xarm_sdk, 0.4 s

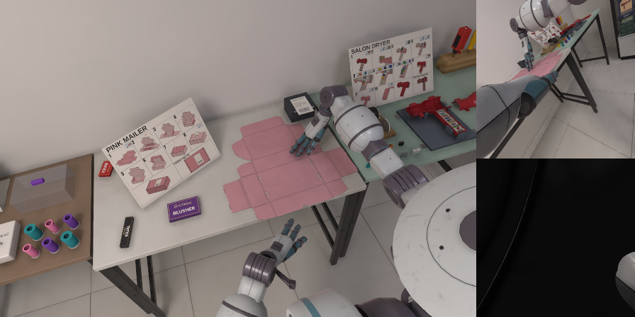R 845 -240 894, -3 -33 -94, 9 94 -33, 34, tips 72 128 92, 37 173 125, 7 191 124. L 431 118 865, 9 -9 -99, -73 67 -13, 34, tips 73 -128 92, 37 -174 124, 6 -190 126. Base. Camera -27 309 2029, 63 -12 -77, -31 -94 -11
right.set_servo_cartesian([845.0, -240.1, 893.8, -160.5, 0.3, 174.6])
right.set_gripper_position(240)
right.move_thumb(72.3, 127.9, 92.0)
right.move_index(36.7, 172.8, 125.2)
right.move_middle(6.6, 191.1, 124.0)
left.set_servo_cartesian([431.2, 117.8, 865.0, -172.5, -0.2, -132.6])
left.set_gripper_position(240)
left.move_thumb(73.1, -127.8, 91.9)
left.move_index(37.2, -173.8, 124.1)
left.move_middle(6.3, -189.8, 125.6)
base.move(0.0, 0.0, 0.0)

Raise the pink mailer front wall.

right.set_servo_cartesian([840.9, -232.0, 882.4, -160.0, 0.1, 174.6])
right.set_gripper_position(226)
right.move_thumb(72.8, 128.0, 92.0)
right.move_index(37.2, 172.9, 123.9)
right.move_middle(5.7, 188.7, 126.3)
left.set_servo_cartesian([431.2, 117.8, 864.0, -172.6, -0.3, -132.6])
left.set_gripper_position(236)
left.move_thumb(72.7, -128.3, 92.0)
left.move_index(37.6, -177.0, 119.1)
left.move_middle(6.4, -189.2, 125.6)
base.move(-0.1, -0.1, 0.0)
